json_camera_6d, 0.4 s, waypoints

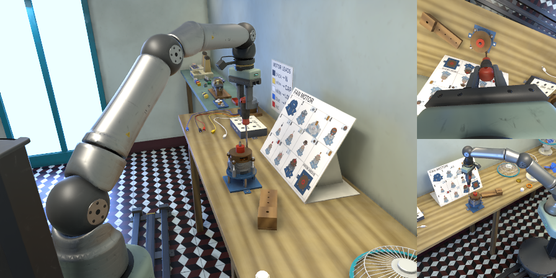R 123 -117 1145, 6 93 37, -56 -27 78, 29. Base. Camera 610, -7 -92 -38
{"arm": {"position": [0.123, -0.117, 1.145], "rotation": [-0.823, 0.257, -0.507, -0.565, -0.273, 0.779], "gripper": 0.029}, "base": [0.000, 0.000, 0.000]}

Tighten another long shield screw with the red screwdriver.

{"arm": {"position": [0.125, -0.117, 1.147], "rotation": [-0.968, -0.035, 0.250, 0.244, -0.379, 0.893], "gripper": 0.021}, "base": [0.000, 0.000, 0.000]}
